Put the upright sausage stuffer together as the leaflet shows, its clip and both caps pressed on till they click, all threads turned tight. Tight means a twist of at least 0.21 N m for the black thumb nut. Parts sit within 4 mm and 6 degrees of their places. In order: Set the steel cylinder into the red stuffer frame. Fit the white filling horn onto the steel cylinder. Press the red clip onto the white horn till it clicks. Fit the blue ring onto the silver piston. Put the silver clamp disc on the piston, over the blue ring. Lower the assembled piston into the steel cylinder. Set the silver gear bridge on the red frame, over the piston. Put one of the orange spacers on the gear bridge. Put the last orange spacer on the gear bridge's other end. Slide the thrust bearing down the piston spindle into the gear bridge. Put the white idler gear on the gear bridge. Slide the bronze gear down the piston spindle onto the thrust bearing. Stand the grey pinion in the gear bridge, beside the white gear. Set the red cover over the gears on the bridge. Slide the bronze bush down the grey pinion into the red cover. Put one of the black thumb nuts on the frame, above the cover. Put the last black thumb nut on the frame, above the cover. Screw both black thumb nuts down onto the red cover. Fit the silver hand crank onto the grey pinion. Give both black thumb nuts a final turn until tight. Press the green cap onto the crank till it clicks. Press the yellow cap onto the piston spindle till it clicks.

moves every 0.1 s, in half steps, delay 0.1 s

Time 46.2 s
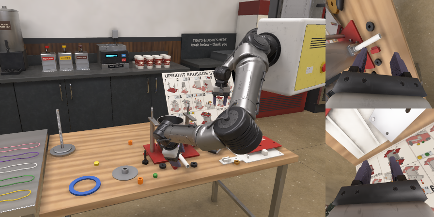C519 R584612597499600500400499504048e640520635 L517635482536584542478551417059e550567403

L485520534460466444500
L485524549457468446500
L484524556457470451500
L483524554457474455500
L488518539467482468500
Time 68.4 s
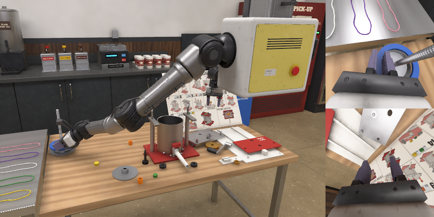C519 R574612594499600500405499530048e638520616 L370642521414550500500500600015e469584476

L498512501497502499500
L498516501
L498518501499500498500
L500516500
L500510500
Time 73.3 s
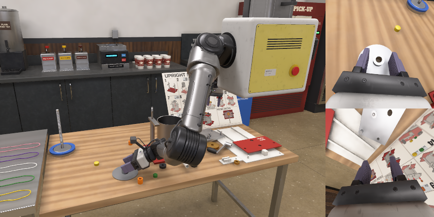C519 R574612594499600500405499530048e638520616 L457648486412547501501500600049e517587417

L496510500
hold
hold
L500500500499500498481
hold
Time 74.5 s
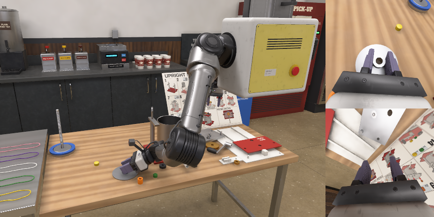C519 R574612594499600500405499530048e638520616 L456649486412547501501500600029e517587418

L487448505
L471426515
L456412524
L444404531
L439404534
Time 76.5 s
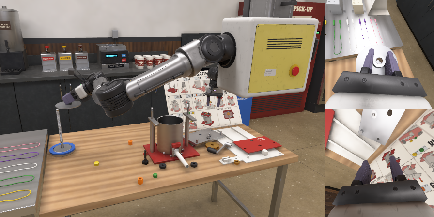C519 R574612594499600500405499530048e638520616 L385584525412547499500501600029e459558448

L421526544
L446524534
L469516523
L487510510
hold
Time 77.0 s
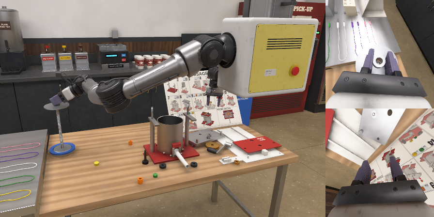C519 R574612594499600500405499530048e638520616 L369588534412547500500500600029e455561465

hold
hold
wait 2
L501506502
L499512503
L499518503
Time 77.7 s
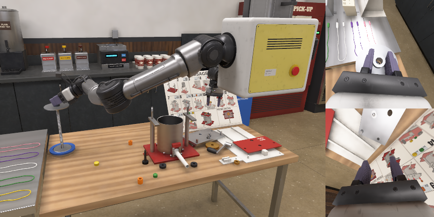C519 R574612594499600500405499530048e638520616 L369590534412547500500500600029e456562466

L499522503
L499534503
L500546500
L502560499
L500570500
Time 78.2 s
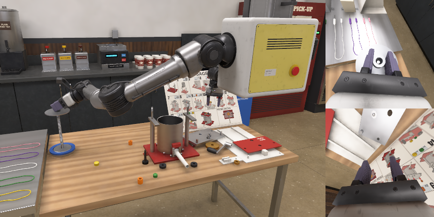C519 R574612594499600500405499530048e638520616 L369599534412547500500500600029e458567469

L500576500
L501576502
L501574502
L500576500
L500576500
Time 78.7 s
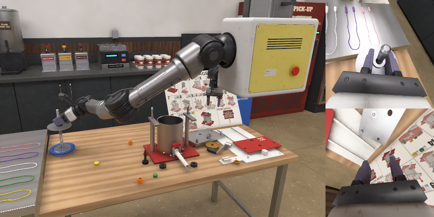C519 R574612594499600500405499530048e638520616 L369619534412547500500500600029e462576476

L500576500
L501576502
L500574500
L500564500
L500552500
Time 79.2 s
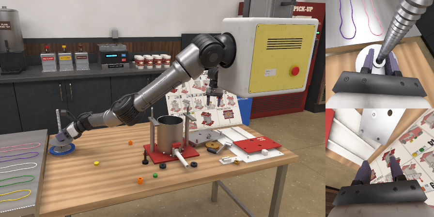C519 R574612594499600500405499530048e638520616 L369639534412547500500500600029e467583489

L501534502
L501516502
L500504500
hold
hold
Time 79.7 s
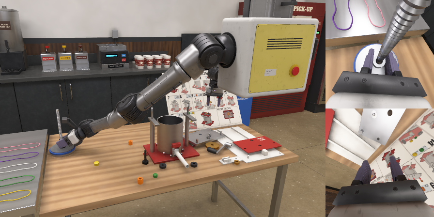C519 R574612594499600500405499530048e638520616 L369645535412547500500500600029e469583493

hold
L500500500
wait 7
L500500500500500500513
hold
hold
hold
hold
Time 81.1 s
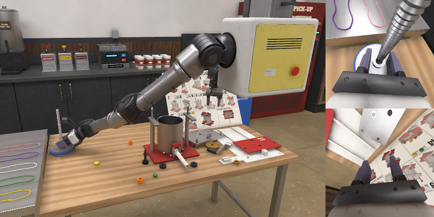C519 R574612594499600500405499530048e638520616 L369645535412547500500500600042e468583493

hold
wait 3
Le494494497
Le489486497
Le486484496
Le487484498
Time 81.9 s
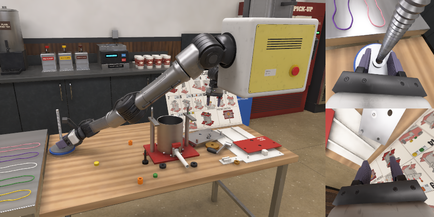C519 R574612594499600500405499530048e638520616 L369645534411546500500500600042e467581493

Le488484500
Le487482501
hold
Le490486503
hold
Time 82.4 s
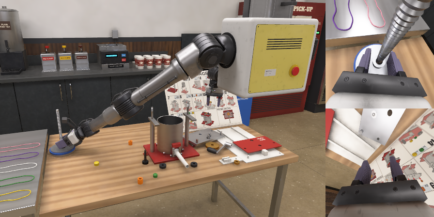C519 R574612594499600500405499530048e638520616 L369645535412547500500500600042e464578493

hold
hold
hold
L504492500
L512482500
L522462498502500499500
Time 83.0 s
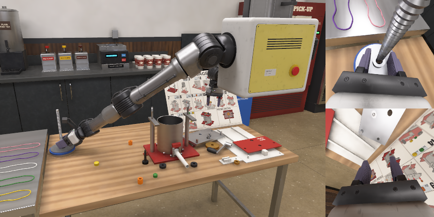C519 R574612594499600500405499530048e638520616 L370644535412547500500500600042e463577492

L530446499502500496500
L531432501502498492500
L529428502502496487500
L527422503503494482500
L526416501505492476494
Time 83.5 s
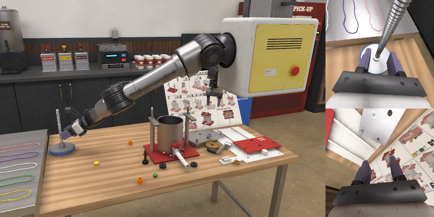C519 R574612594499600500405499530048e638520616 L378628535415553499498498600042e455563473

L526406501506488471500
L523400500506486466500
L507402500506482459500
L488410500508478451500
L467428499508476447500
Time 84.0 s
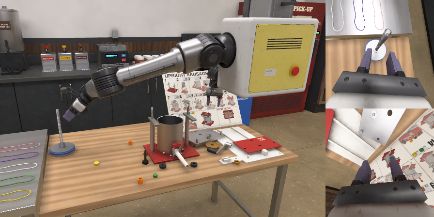C519 R574612594499600500405499530048e638520616 L383606535431572494487496599036e450548468

L452448498506476448500
L459470501504480460500
L473484505503486473500
L487494501
L495498499500498496500
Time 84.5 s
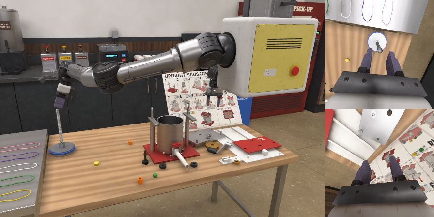C519 R574612594499600500405499530048e638520616 L374594535466594489467499595036e449548483

hold
hold
L498508501
L497516499499500503500
L495528499
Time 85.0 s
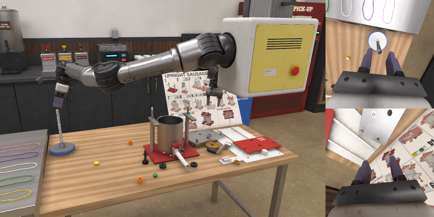C519 R574612594499600500405499530048e638520616 L373594534468594489467500594036e449548486

L493536500
L493540500
L495538499
L494536497
L495534499501500502485
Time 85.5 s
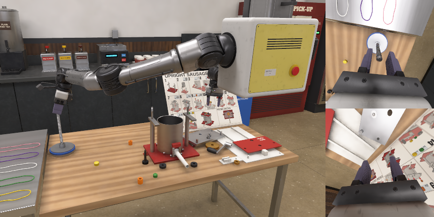C519 R574612594499600500405499530048e638520616 L371604534468594489467500594036e450552490

L497524499
L497514499
L497506499
hold
L500500500
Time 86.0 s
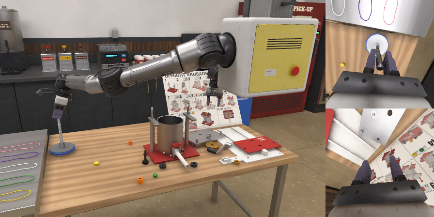C519 R574612594499600500405499530048e638520616 L370609534467594489467499594021e451553491

L500500500500500500479
hold
hold
hold
L500500500500500500500
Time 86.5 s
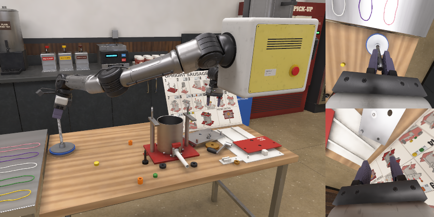C519 R574612594499600500405499530048e638520616 L370609534467594488467500594013e451553492

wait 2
R512500505 L500496500
R529500511 L500490500
R552498518 L500476500
R570498524e590512503 L498462501500498500500
R579498528 L495460503
